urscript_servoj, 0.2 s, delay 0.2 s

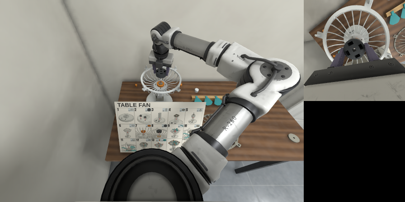R joints 57 107 -89 102 -84 82 63, 782 -51 278, 20 -7 -98, -30 -95 0, 59. Torso joints 672. Base. Head 0 52. Camera 245 0 697, 62 0 -78, 0 -100 0
servoj([0.9876, 1.8715, -1.5478, 1.7768, -1.4681, 1.4369, 1.1070])
rq_move(119)
set_torso([0.672])
set_base([0.000, 0.000, 0.0000])
set_head([-0.0009, 0.8998])

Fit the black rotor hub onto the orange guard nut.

servoj([0.9921, 1.8581, -1.5609, 1.7855, -1.4814, 1.4220, 1.1106])
rq_move(143)
set_base([0.000, 0.000, 0.0001])
set_head([-0.0033, 0.8975])
